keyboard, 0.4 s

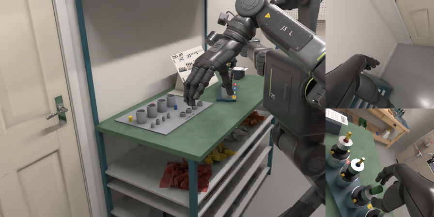R 394 478 1879, 6 100 -4, 95 -5 31, 38, tips 15 20 124, 24 73 126, 6 73 125, -10 40 62, -22 40 56. L 103 245 698, 0 100 0, 94 0 35, 96, tips 15 12 123, 21 -106 124, 4 -106 125, -13 -107 122, -28 -104 102. Base. Camera 668, -2 37 93, 100 5 0

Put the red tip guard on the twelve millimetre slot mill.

R> a5 r20 s2 q2 x1 ring 0 0 2 little 0 0 1
